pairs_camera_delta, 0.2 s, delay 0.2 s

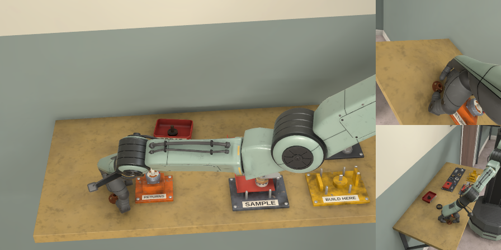R -173 179 1524, 4 78 63, -44 -55 71, 24, tips 22 26 129, 22 87 130, 7 52 90, -13 48 80. Camera 1094, -4 -77 -63

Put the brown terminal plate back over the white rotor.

position x=+0 y=+1 z=+1 rotation rx=+0.0 ry=-0.1 rz=-0.1 grip=-7 thumb thumb_x=+0 thumb_y=+3 thumb_z=+0 index index_x=+1 index_y=-6 index_z=+0 middle middle_x=+0 middle_y=+0 middle_z=+0 ring ring_x=+0 ring_y=+0 ring_z=+0
